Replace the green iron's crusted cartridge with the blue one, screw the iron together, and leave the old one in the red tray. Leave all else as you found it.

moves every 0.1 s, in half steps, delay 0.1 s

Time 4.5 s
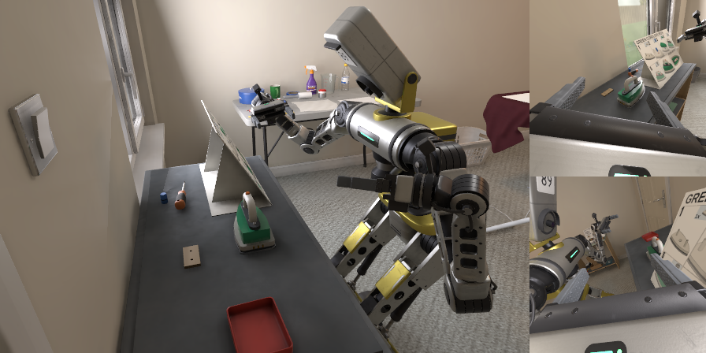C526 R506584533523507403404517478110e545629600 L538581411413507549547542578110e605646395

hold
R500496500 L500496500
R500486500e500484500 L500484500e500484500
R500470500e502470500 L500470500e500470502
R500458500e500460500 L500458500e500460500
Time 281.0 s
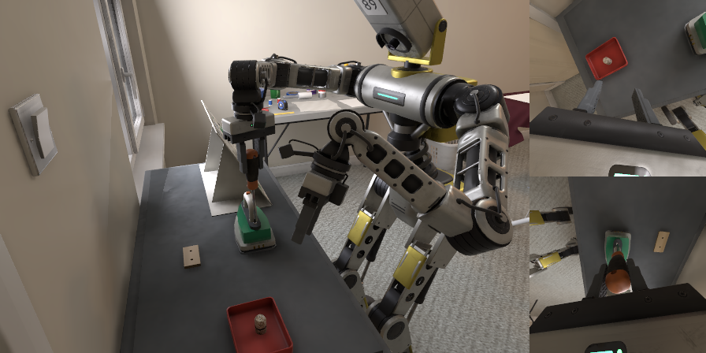C526 R487585439500600501406500467033e504540508 L512597386463591482537532587054e587589376

R496502498498610499500
R498502499500610500500
R498502499499608502500
R497502501499608502500
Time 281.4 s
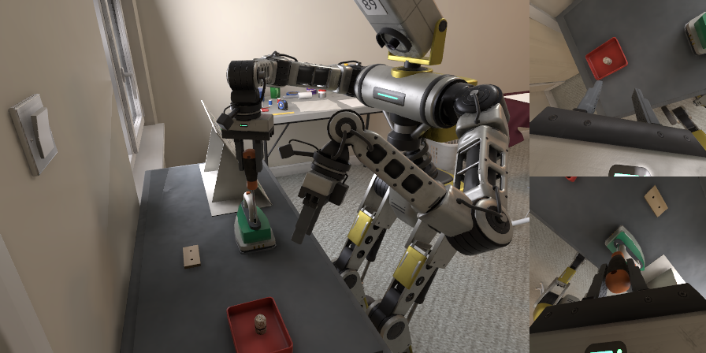C526 R487585439500600501412500547033e505539508 L512597386463591482537532587054e587589376

R497502501500608500500
R497502501500608500500
R499502502499610502500
R499502502499610502500
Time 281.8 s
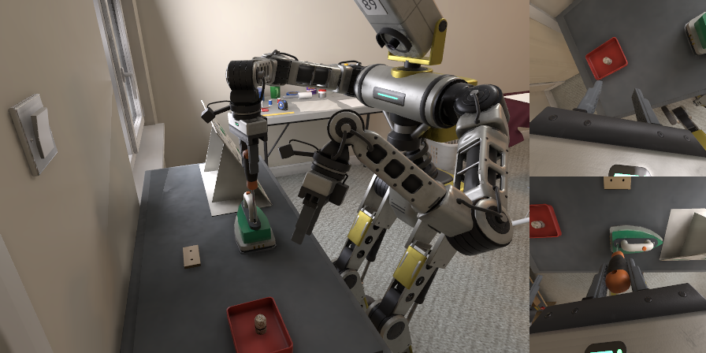C526 R487585439500600500475500597033e504538509 L512597386463591482537532587054e587589376

R499502502500608500500
R499502502500608500500
R501502503500610500500
R501502503502610501500
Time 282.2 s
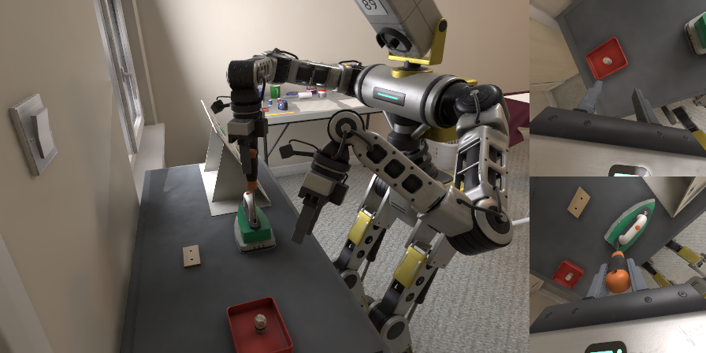C526 R487585440500600500555500584033e504537509 L512597386463591482537532587054e587589376

R502502501502608501500
R502502501502608501500
R502502501500602500500
R502502501500564500500
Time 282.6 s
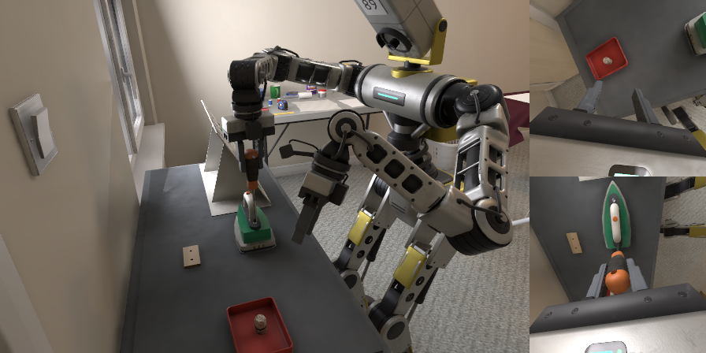C526 R487585440500600500598500519033e505535510 L512597386463591482537532587054e587589376

hold
hold
hold
R500494500
R500488500500492500500
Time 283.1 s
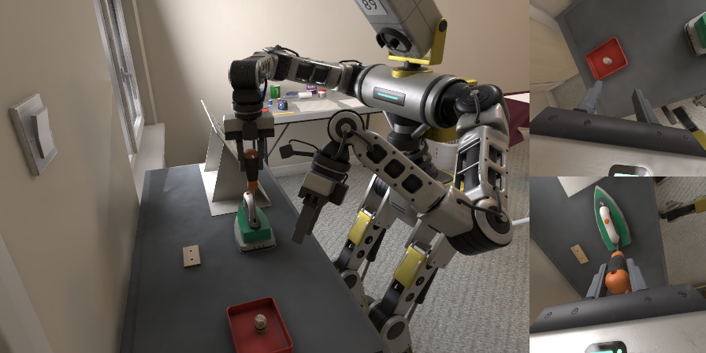C526 R487585440500600500600500509033e505535510 L512597386463591482537532587054e587589376

R500488500500454500500
R497494501500414500500
R496500500500396500500
R496500498500394500500
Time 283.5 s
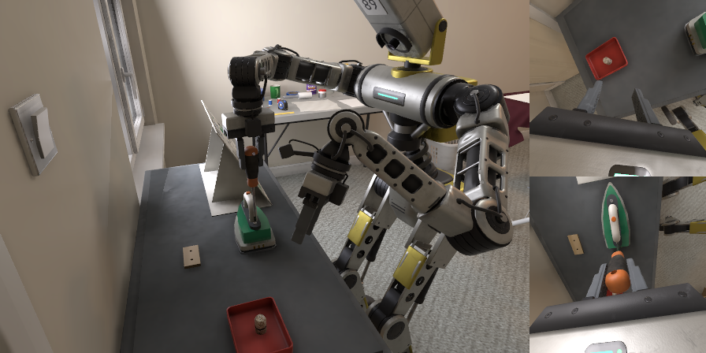C526 R487584440500600500586500551033e505536510 L512597386463591482537532587054e587589376

R499498497500394500500
R499500497500394500500
R499500497500392500500
R499500497500392500500
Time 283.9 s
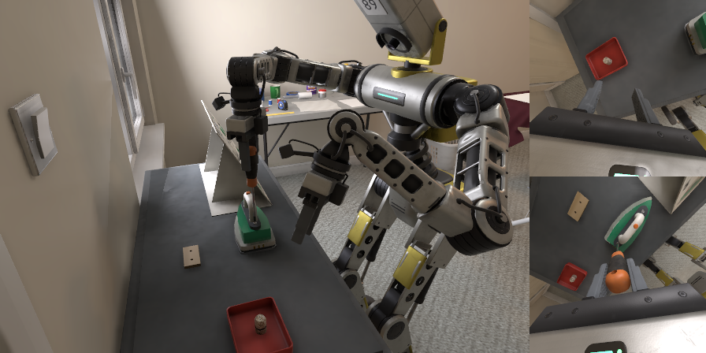C526 R486584440500600500523500597033e505537509 L511597386463591482537532587054e587589376

R501500498500394500500
R501500498498394499500
R502500496498392499500
R501500498500392500500
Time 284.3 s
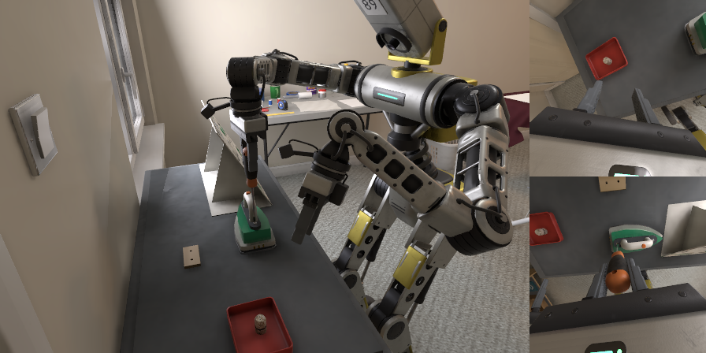C526 R487584439500600500445500583033e505539508 L511597386463591482537532587054e587589376

R501500498500392500500
R503498499500394500500
R503498499500394500500
R503500499500392500500
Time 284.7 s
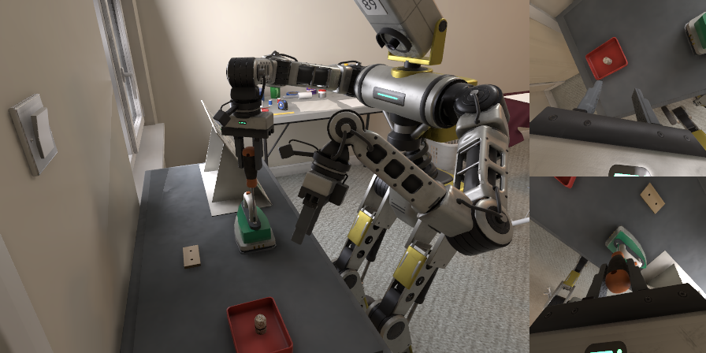C526 R487584439500600500402500517033e505540508 L511597386463591482537532587054e587589376

R503500499498392499500
R502500501498394499500
R502500501500394500500
R504500502500392500500
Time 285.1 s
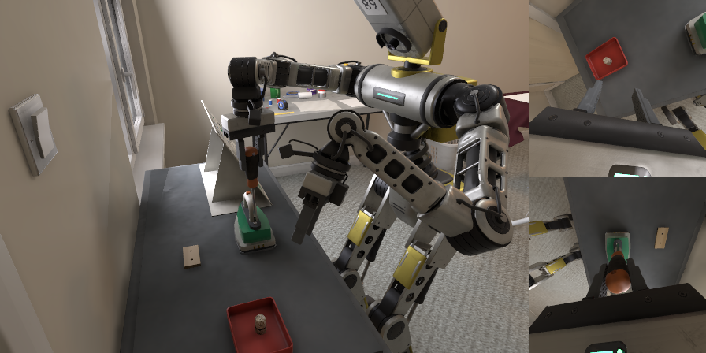C526 R487584439500600500420500440033e504541508 L511597386463591482537532587054e587589376

R504500502500392500500
R501498503500394500500
R501498503500394500500
R501500503500400500500
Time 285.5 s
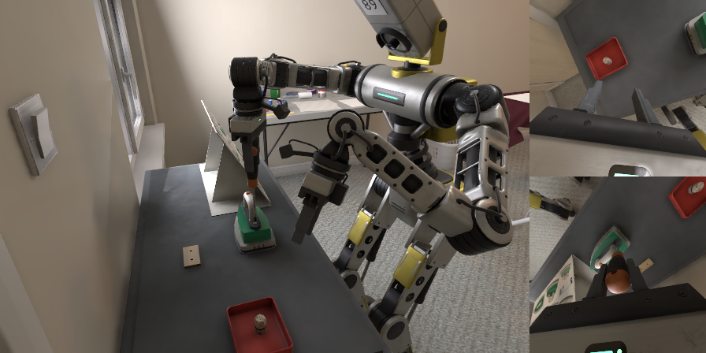C526 R488584439500600500488500401033e504541508 L511597386463591482537532587054e587589376

R499508502500438500500
R500512500500484500500
R500510500500532500500
R501504498500570500500
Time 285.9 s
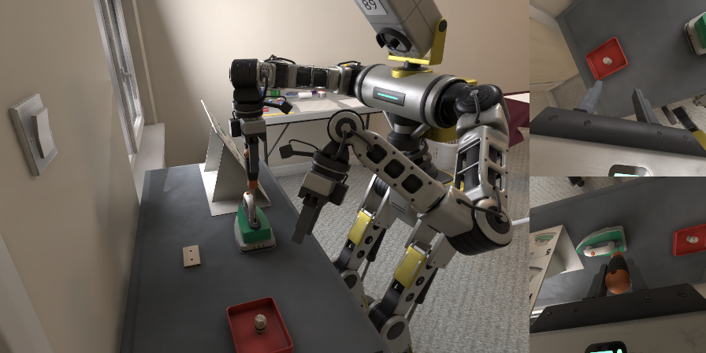C526 R488585439499600500521500402033e503542509 L511597386463591482537532587054e587589376

R499502497501594498500
R500502496501604498500
R499502497500608500500
R499502497500608500500
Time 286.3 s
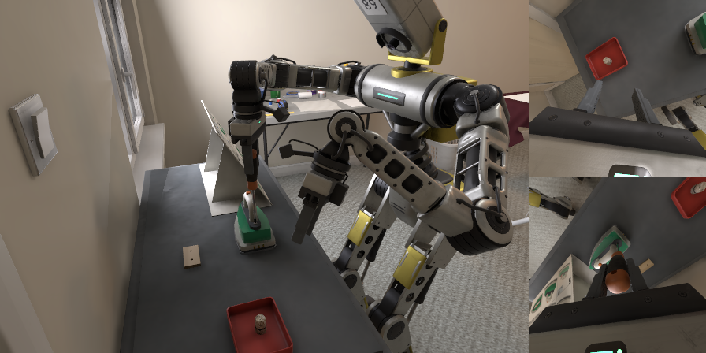C526 R488585439500600501452501412033e504542508 L511597386463591482537532587054e587589376

R499502497500608500500
R499502497500610500500
R498502499498610499500
R497502501498608499500
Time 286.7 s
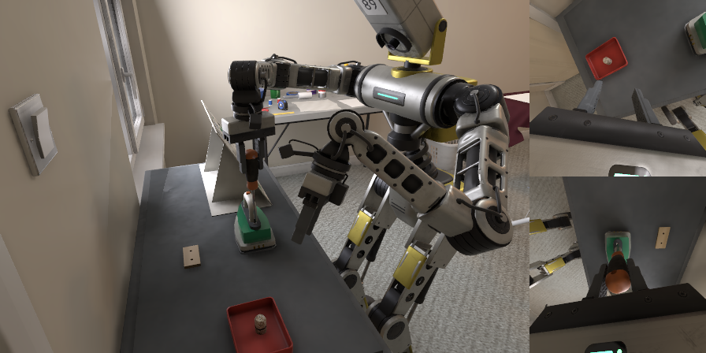C526 R487585439500600501403500477033e504541507 L512597386463591482537532587054e587589376

R497502501500608500500e501488503
R498502499500608500500
R498502499500610500500
R497502501499610502500
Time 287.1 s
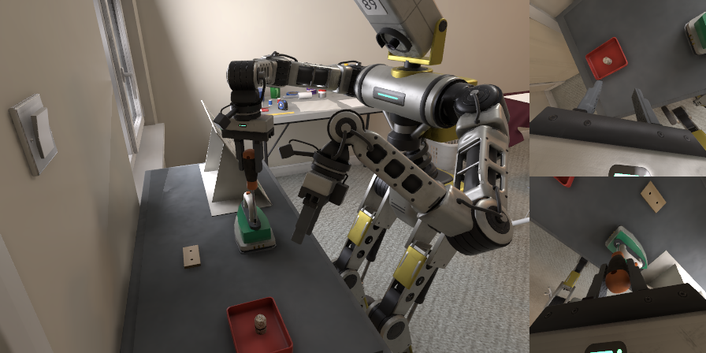C526 R487585439500600500417500555033e505539508 L512597386463591482537532587054e587589376

R499502502499608502500
R499502502500608500500
R499502502500610500500
R499502502500610500500
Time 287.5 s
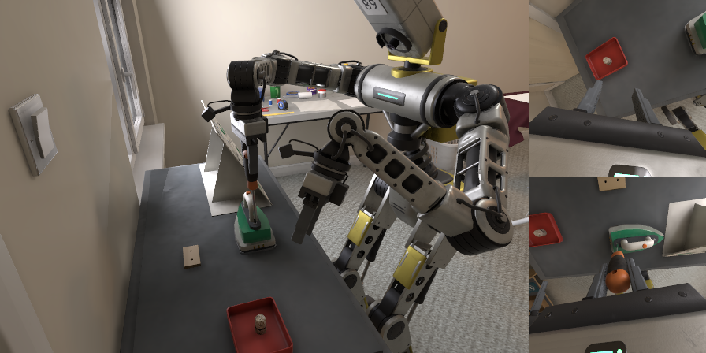C526 R487585439500600500485500599033e504538509 L512597386463591482537532587054e587589376

R499502502500608500500
R501502503500608500500
R501502503502608501500
R502502501502610501500
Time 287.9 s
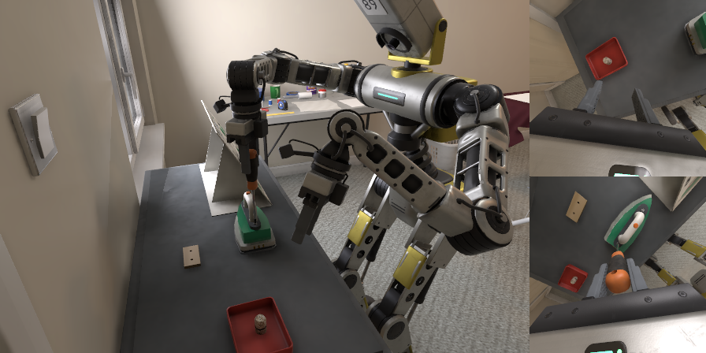C526 R487585440500600500562500578033e504537510 L512597386463591482537532587054e587589376

R502502501502610501500
R502502501500602500500
R502502501500564500500
hold
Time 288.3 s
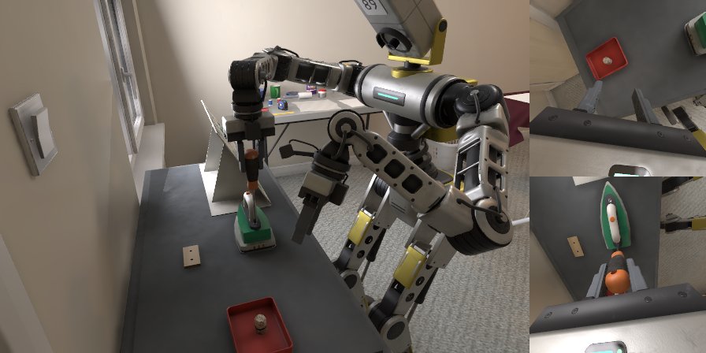C526 R487585440500600500599500514033e505535510 L512597386463591482537532587054e587589376

R500502500501504498500
hold
hold
R502502501500492500500 L498500495491514505503
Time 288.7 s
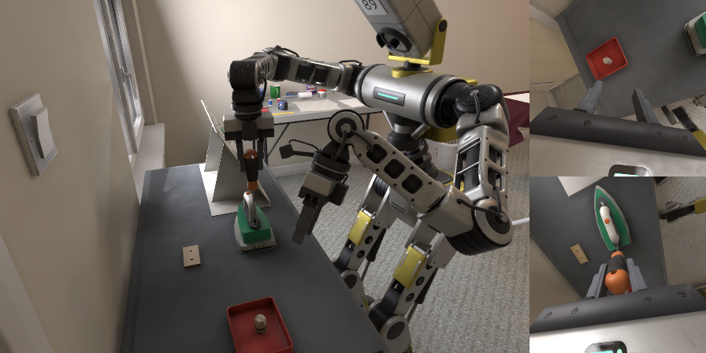C526 R487585440500600500599500510033e505535510 L512597386463591482537532587054e587589376

R500500500500484500500 L498500490485528509500
R500488500501486498500 L499502488483532510500
R502476496 L499500488483532510500
R512474479500490500500 L500500491483532510500
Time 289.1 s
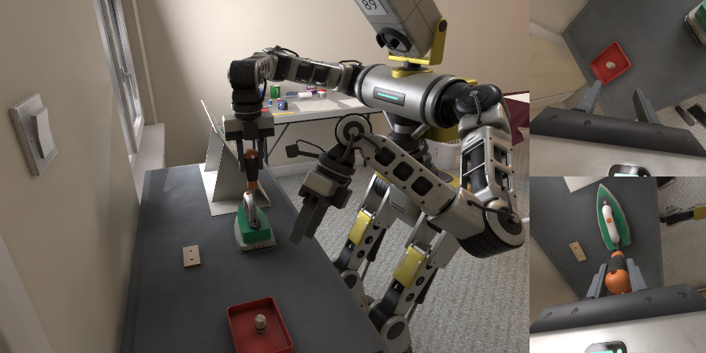C526 R487584440501600500598499518033e505535509 L511597384454587480550544575057e594589374

R522482461497480501500 L499498493483532510500
R528496453497472501500 L499500493483532510500e540492485
R531504455497468501500 L498498495484532511500
R532508464498466499500 L499498497485532509500
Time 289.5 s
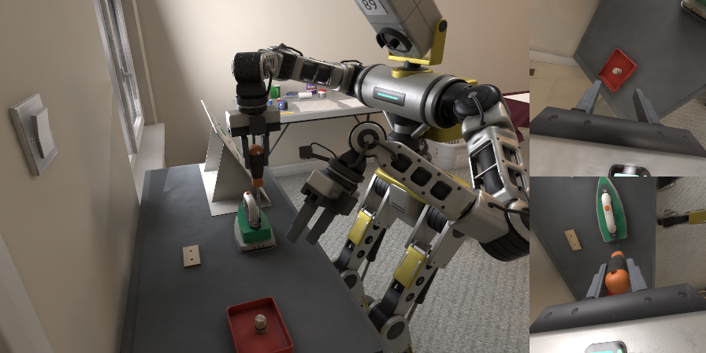C526 R492581432500600499594500534033e509535501 L511597382443580482563557554057e603588371

R530506472500464500500 L498498499483532508500
R528506482499464502500 L498498499483532510500
R529506489501466503500 L498496499483532510500
R525510494502468501500 L499496502482532507500
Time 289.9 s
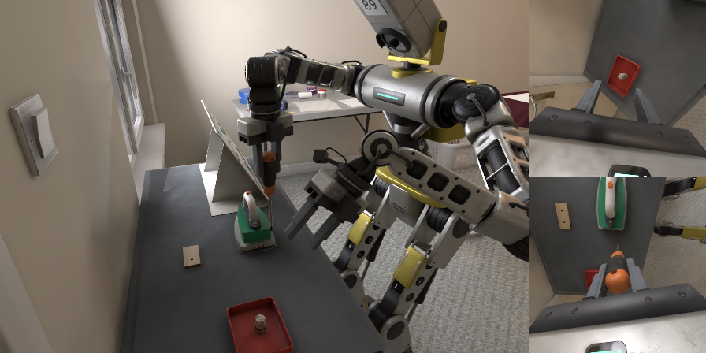C526 R499583426500600499582501558033e512535497 L510597382434574487569567529057e610587369

R521514496502472501500 L498498504482532507500
R512510497500484500500 L498498504483532508500
L500496504483532508500
L499496506482532507500
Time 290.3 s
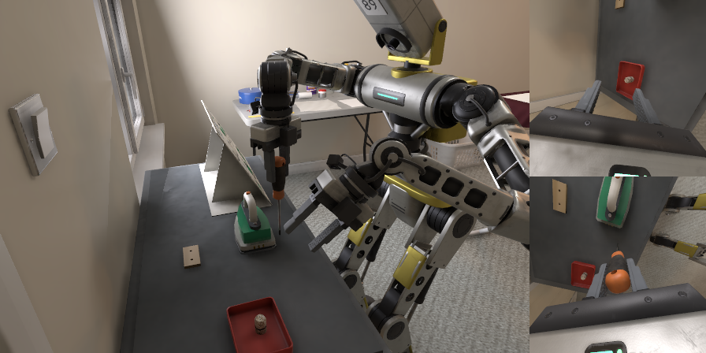C526 R502585425500600500571501570033e512536497 L510596382428569494569573502057e615584368

L499494508482532507500
L499496508482532505500
L500496509482530507500
L500494511482530507500
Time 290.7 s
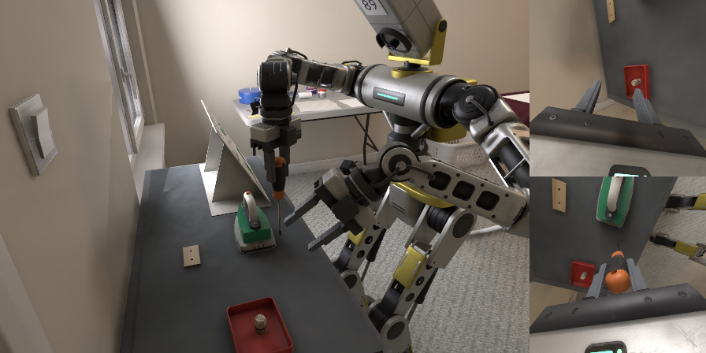C526 R502585425500600500571500570033e512536497 L510595384424565503562574476057e619582367

L500494511482532507500
L500494511482532507500
L501494513482532507500
L502494516480532506500
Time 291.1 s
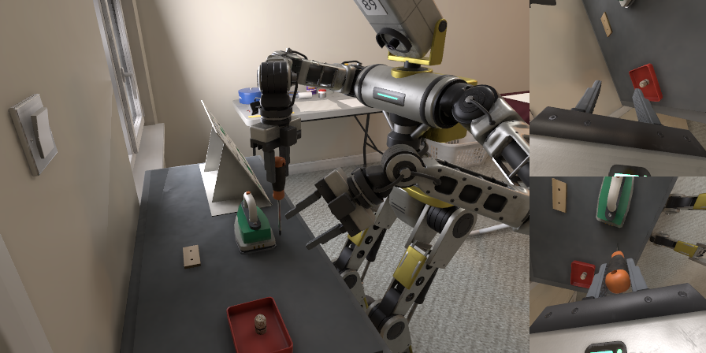C526 R502585425500600500571500570033e512536497 L510594387422562513549572451057e621580366

L502494516480532506500
L502494516482530507500
L501494518482530507500
L500494520480532506500
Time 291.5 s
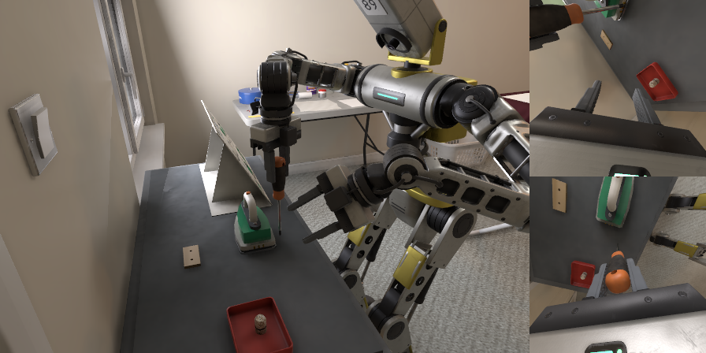C526 R502585425500600500571500570033e512536497 L510592390423560522532565431057e620580366

L500492520480532506500
L500492520481530509500
L501492522481530509500
L501492522481530509500
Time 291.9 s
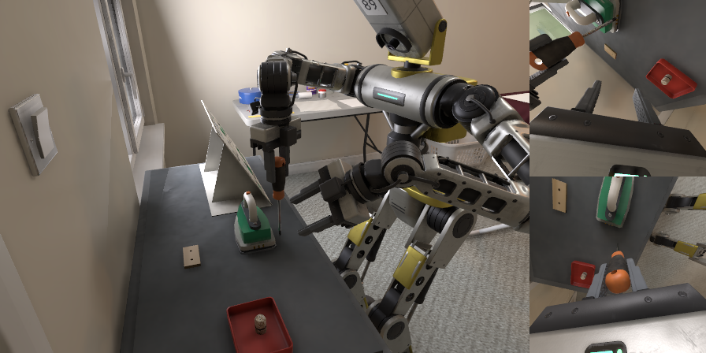C526 R502585425500600500571500570033e512536497 L510591394426560530513556418057e619580366

L500492524481532509500
L500492524479532508500
L500492524479530508500
L501492527481530509500
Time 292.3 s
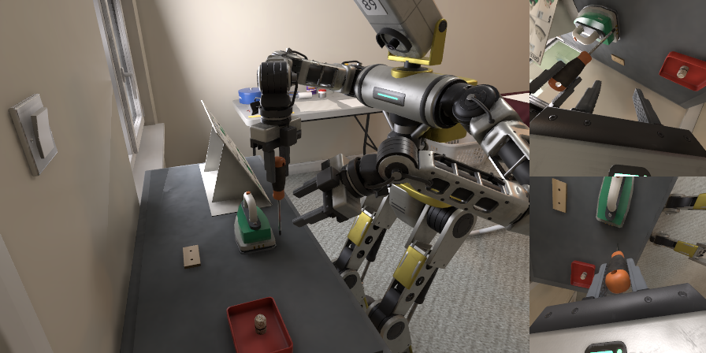C526 R502585425500600500571500570033e512536497 L510589400430561538486541410057e615581366

L500492529483530510500
L500492529481530509500
L500492529481530509500
L500490530483530510500
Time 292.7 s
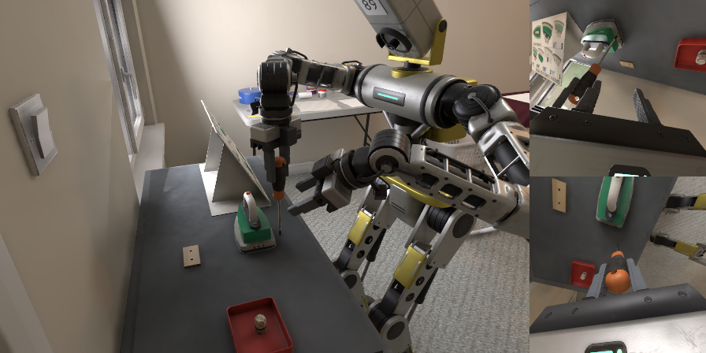C526 R502585425500600500571500570033e512536497 L510587406436562545463526411057e610582367

L501492531483532510500
L501492533480532511500
L498494534482530512500
L495496535484528511500
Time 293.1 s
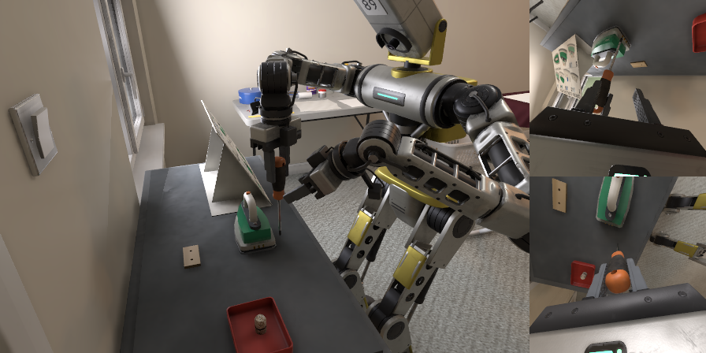C526 R502585425500600500571500570033e512536497 L510585413442564551441509420057e604582368

L496500533486526507500
L497502521491516505500
hold
hold
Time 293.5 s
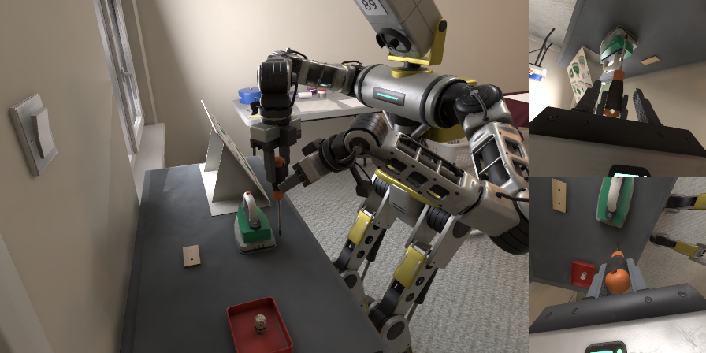C526 R502585425500600500571500570033e512536497 L510585419447565554429500430057e600583369

hold
L489514510e492500503
L477528522
L473532527
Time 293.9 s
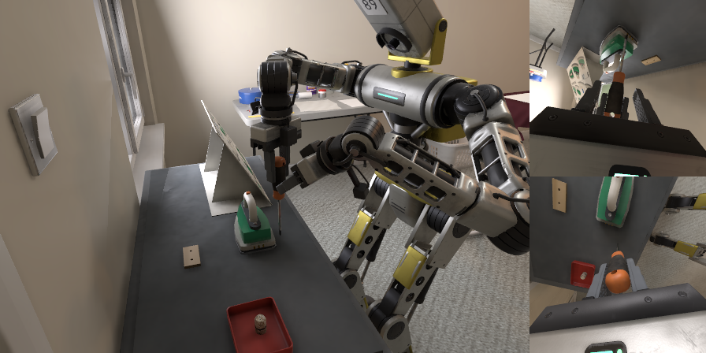C526 R502585425500600500571500570033e512536497 L507588421447565554429500430057e598584370

L473532525
L478526519
L487518514498500499500
L494508508
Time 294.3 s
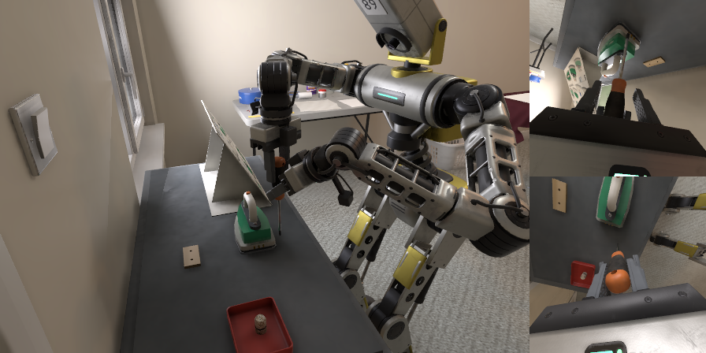C526 R502585425500600500571500570033e512536497 L503594426447566554429500430057e594587372

L497502501500500500500
hold
L500498500500500500460
L500498500500500500460
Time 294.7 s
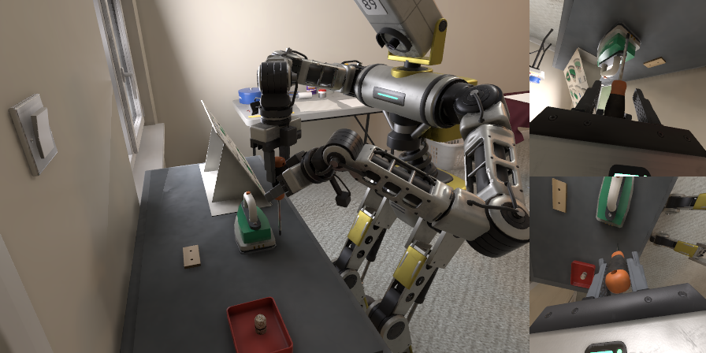C526 R502585425500600500571500570033e512536497 L502594426447566554429500430048e593587373

L500500500500500500460
L500500500500500500490
L502500501500500500490
L502500501500500500490
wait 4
R499500502500500500525
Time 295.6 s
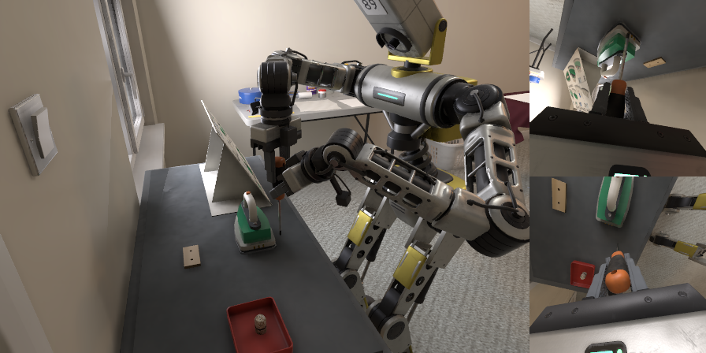C526 R502585425500600500571500570033e512536497 L502594426447566553429500430027e593587373

hold
L500500500
hold
hold
hold
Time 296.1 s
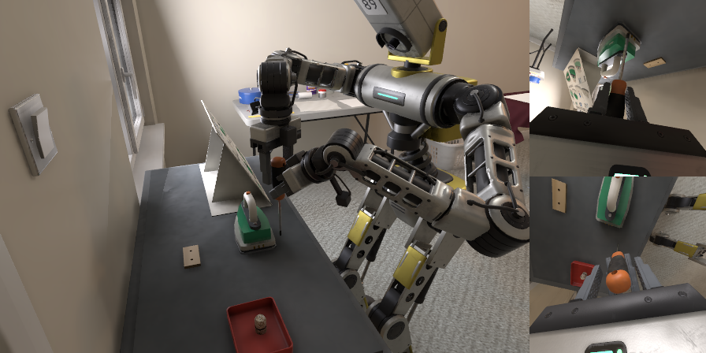C526 R502585426500600500571500570058e511536497 L502594426447566553429500430027e593587373

R501472498
R500442500
R500418504
R497418516502500501500
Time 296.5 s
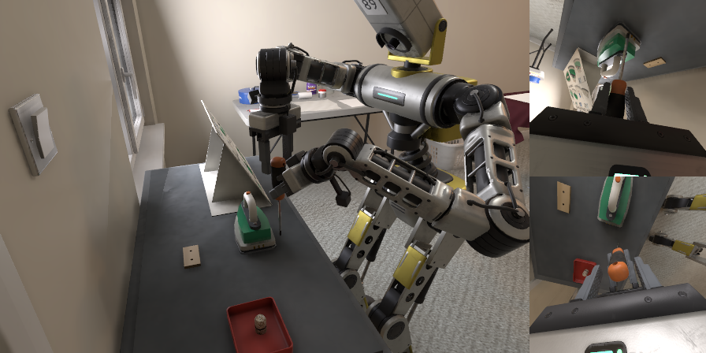C526 R502574426500600500571500570058e514531496 L502594426447566553429500430027e593587373

R483456547503502499500
R472502577503502497500 L500500500503498499500
R470532592503502499500 L497500497512490499500
R475544590 L495502491521480496500
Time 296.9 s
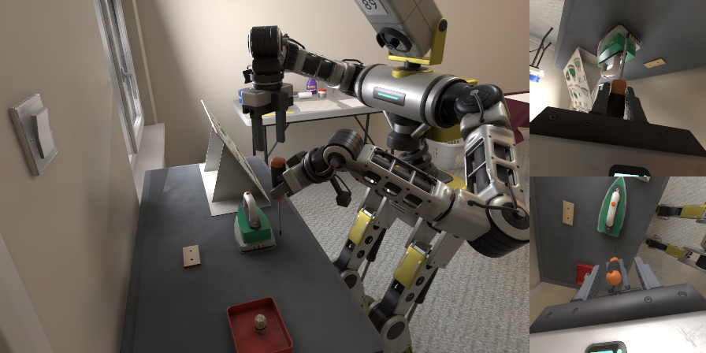C526 R497571440500600501572499569058e507529510 L502594426446564554431503427027e594587373

R480548583500500500500 L499502487525476494500
R484548576498498499500 L499502487525474494500
R488540560 L499502487525474494500
R492530542500498500500 L500502485524474495500
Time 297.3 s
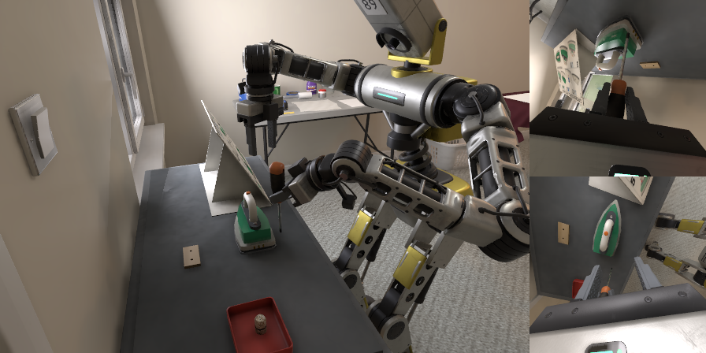C526 R494581457500600500572500570058e500534528 L502595423438556554447521418027e600590372

R496514523499498502500 L504502482524472495500
L506502481525472494500
L506502481525474494500
R501500498 L507504479523474493500
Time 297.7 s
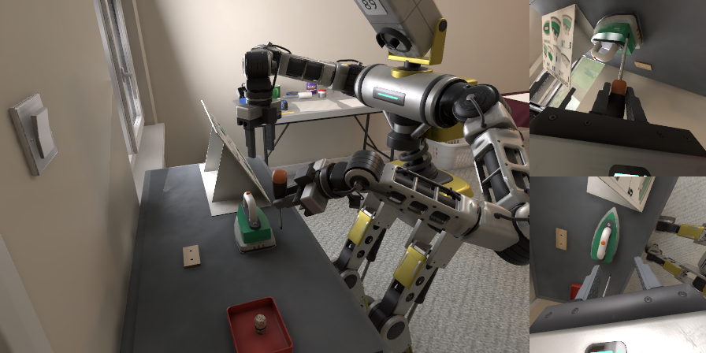C526 R493583460499600500571501570058e499535531 L503595419429549551466539414027e607592372

L510504478523472493500
L512502477523472493500
L514502478521472492500
L515502476522472490500
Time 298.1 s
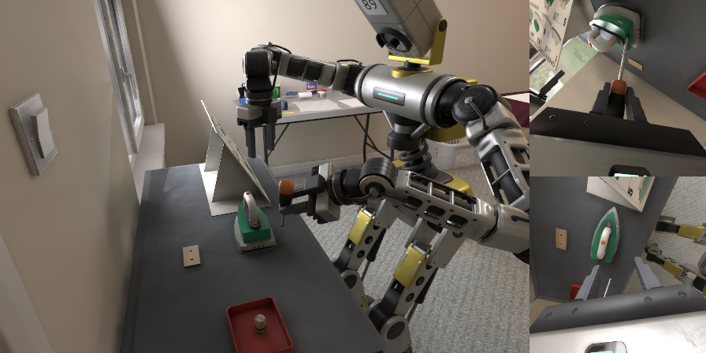C526 R493583460499600500571501570058e499535531 L505596414422546543487555417027e615592371

L516502474524474491500
L517502472524474491500
L519502473522472490500
L521504472522472490500
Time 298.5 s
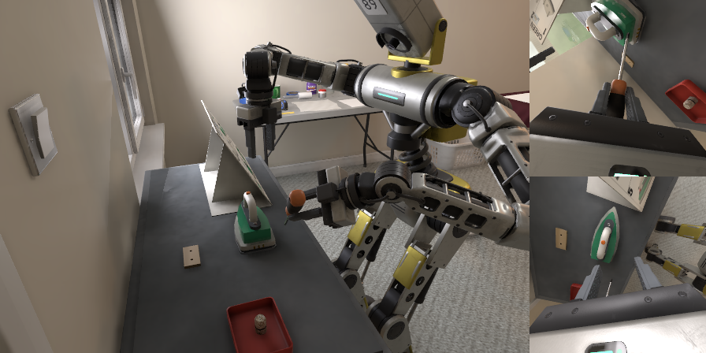C526 R493583460499600500571501570058e499535531 L509596408417545534508569428027e622590371

L524504471522472490500
L525502469522472490500
L525502469523474488500
L527502468523474488500
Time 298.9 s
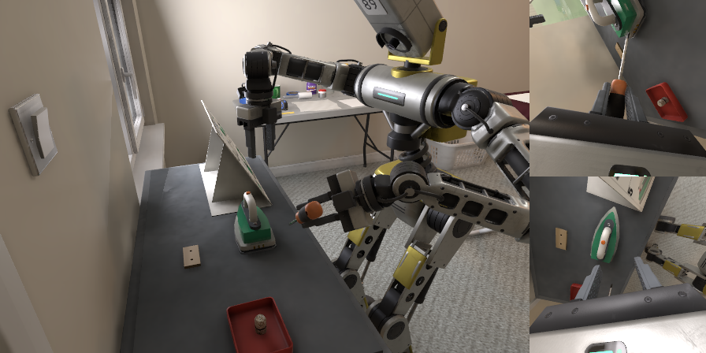C526 R493583460499600500571501570058e499535531 L514597401415547524527579444027e629588371

L530502467523474488500
L530502467523474488500
L532502468523474488500
L534504467523474488500
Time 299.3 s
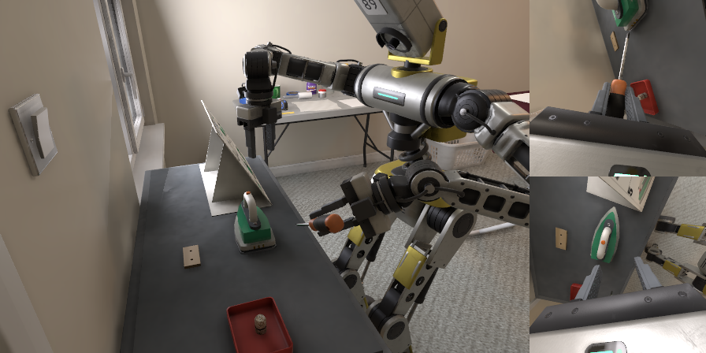C526 R493583460499600500571501570058e499535531 L521597394415551516544583466027e637582370

L535502465523474488500
L536502464523474488500
L539502463523474488500
L541502463524474486500
